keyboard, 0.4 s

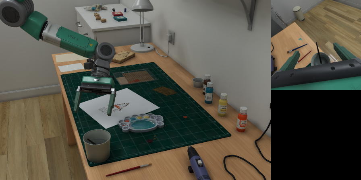R -158 561 990, -15 65 -75, -98 0 21, 110. Camera 775, -1 44 90, 100 2 0

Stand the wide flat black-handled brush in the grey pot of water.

esc
